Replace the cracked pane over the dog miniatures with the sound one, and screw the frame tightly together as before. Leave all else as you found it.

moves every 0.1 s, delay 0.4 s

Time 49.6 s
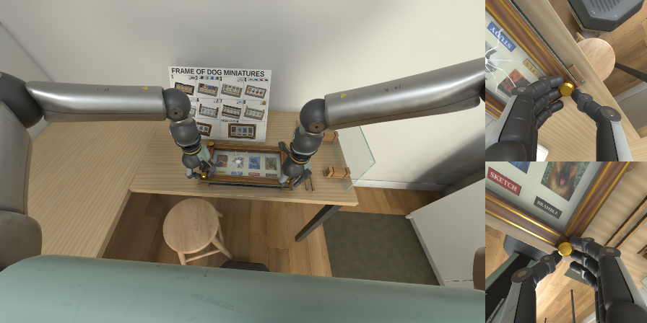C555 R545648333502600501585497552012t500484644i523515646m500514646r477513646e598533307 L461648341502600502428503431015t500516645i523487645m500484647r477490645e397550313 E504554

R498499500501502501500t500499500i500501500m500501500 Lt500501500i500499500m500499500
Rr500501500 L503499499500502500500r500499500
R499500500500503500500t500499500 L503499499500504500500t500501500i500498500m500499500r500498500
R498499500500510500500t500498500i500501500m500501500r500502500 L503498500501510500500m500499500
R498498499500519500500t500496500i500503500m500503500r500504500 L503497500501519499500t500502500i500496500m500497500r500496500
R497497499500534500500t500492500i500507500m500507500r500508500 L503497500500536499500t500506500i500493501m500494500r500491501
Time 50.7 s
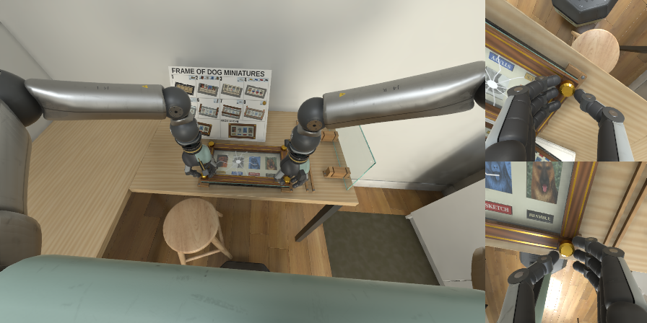C555 R543647333503600501599497514025t500478645i523520647m500521647r477519646e598535307 L462647341504600501406504467026t500523645i523481646m500479647r477483645e398549313 E504554

R497500503500556499500 L503499497500558500500e513490505
R498500504499556500500 L503499496501558500500
R499499505499555500500e502509500 L502498496501557500500
R501499503499555499500e504510499 L501500494500558500500
R501499504500555499500e503505499 L500499495500558500500
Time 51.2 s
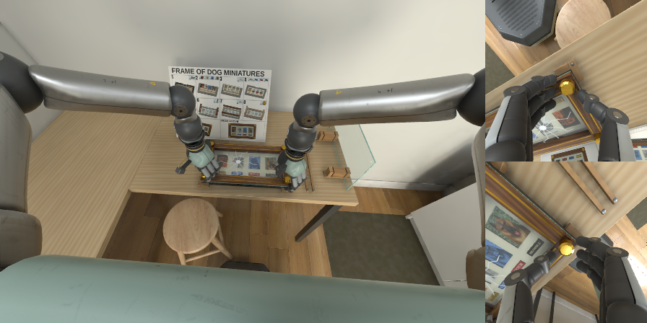C555 R541647334502600498561497421032t500475645i523524647m500524647r477524646e599541308 L465647341503600497428504569032t500526645i523477647m500476647r477477646e402542315 E504554

R502500503500555500500e503500498 L500499495500558500500
R503498504500555500500 L499498496501558500500e511486502
R504499502499556500500 L498500495501558500500e507494502
R504499502499556500500e505506498 L497500497500558500500e501499501
R504501500499556500500e505501497 L496502497500558500500
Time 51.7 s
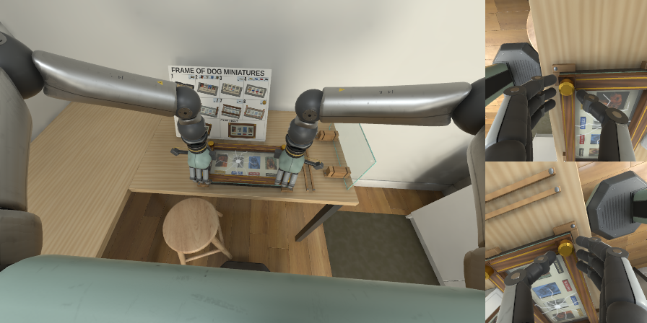C555 R540646336499600497461497408032t500475645i523524647m500524647r477524646e601546307 L465646339499600496529504596032t500526645i523476647m500476647r477476646e407536317 E504554

R504500500499555500500e505503497 L496501498500557500500e496502499
R505500498499556499500e506508497 L496500498500554500500e497502500
R505500498499556499500e505509498 L498499499500533500500
R505502496499551500500e505506497 L499500499500511500500
R503500498500532500500e502500499
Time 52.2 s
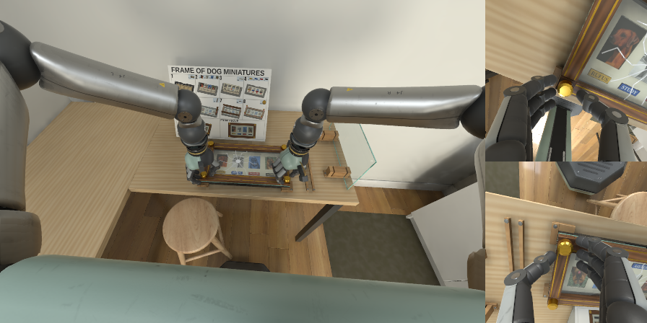C555 R542646338497600500401497489032t500475645i523524647m500524647r477524646e604546305 L463646337497600499598504517032t500526645i523476647m500476647r477476646e410531317 E504554

R500500498500511500500 L500500499
R499499499
hold
Rt500501500i500498500m500498500r500499500 Lt500499500i500502500m500503499r500501500
R500499499500499500500t500504500i500494500m500495500r500495500 Lt500496500i500505500m500506499r500505500
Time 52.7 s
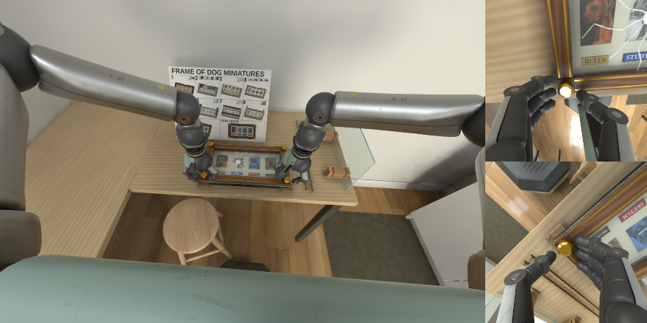C555 R545648337498600502424497565032t500475645i523524647m500524647r477524646e607550304 L462648337496600500597503477032t500526645i523476647m500476647r477476646e409533317 E504554

Lt500492500m500506500
R500499499500499500500t500504500i500494499m500495500r500495500 L500499499500499500500t500496500i500505500m500505500r500505500
R500499499500498500500t500504500i500495499m500495500r500495500 Lt500496500i500505500m500499500r500505500
Rt500504500i500496500m500495500r500495500 L500499499500498500500t500496500i500504500r500505500
R500499499501497500500t500504500 L501499499500496500500t500498500i500500499m500501499r500501500
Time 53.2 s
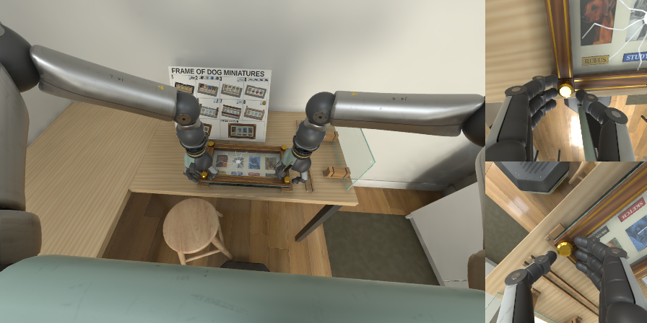C555 R545648337497600501424497564027t500476645i523521647m500522647r477521647e607550304 L463648337497600500597503477026t500524645i523479647m500480646r477478646e409533317 E504554

R499499499501491500500t500500501i500501500m500499500r500499500 L501499499501491500500t500497499i500501499m500505499r500501499
R498500500500482500500t500503499i500498499m500499499r500499499 L501499499501483500500t500495498i500502499m500506499r500502499
R497500501500467500500t500507497i500496498m500496498r500497498 L502499499500468500500t500496499i500502500r500501500
R496499500501454500500m500497499r500497499 L503499500499454500500
R495499500501448500500t500504499r500499500e492490505 L503499501500448500500t500497499i500501500r500501500
